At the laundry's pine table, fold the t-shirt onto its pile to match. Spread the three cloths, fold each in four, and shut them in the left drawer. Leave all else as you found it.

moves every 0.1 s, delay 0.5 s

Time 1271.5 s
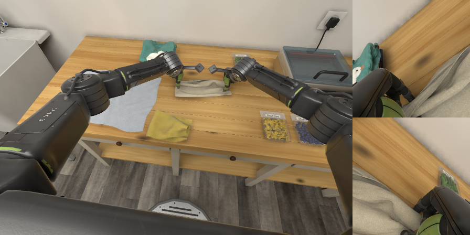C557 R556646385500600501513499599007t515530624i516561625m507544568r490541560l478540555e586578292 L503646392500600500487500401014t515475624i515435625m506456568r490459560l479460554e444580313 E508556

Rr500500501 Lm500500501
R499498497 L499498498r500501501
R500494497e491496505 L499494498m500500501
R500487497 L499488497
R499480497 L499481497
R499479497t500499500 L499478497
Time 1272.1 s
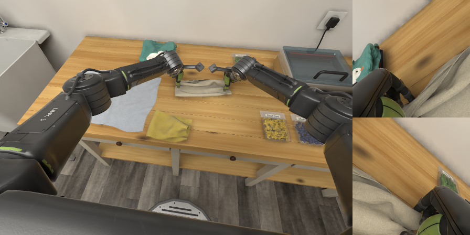C557 R557646386500600501513499599009t515529624i515562625m507544572r490540564l479539558e586578292 L503646392500600500487500401014t515475624i515436625m506457572r491459564l479460558e445580313 E508556

R500479497t499488500i499513500m499500502r500500502l500500502 L499479497t500504500i499493500m500500502r499500502l500500501
R499481497t499476500i499525500 L499482497t500516500i499481500
R500484497t500473500i500527500 L499483497t500525500i499472500r500500501l500501501e507491503
R501485494 L498485495i500479500e504492502
R502486491 L496486492e501494502
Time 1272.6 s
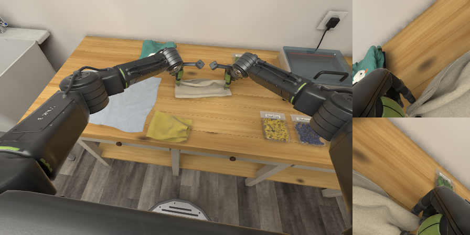C558 R556642386500600501513499599008t516530624i515563625m507544572r490540564l479539558e588575291 L503642392500600501487501401013t515474624i515436625m506457572r491460564l479460558e443578313 E508556

R503488487i500502500 L494488489
R505489483 L493489487
R506489480 L491489485
R507490478e512494493 L490490482
R508492475 L488491480
